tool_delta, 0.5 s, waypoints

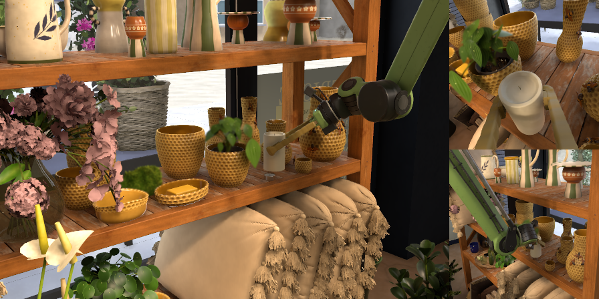R 130 357 1426, -82 55 14, 17 -1 99, 57. Camera 450, 0 25 97, 100 1 0

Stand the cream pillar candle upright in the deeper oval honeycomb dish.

R485384479488500508493
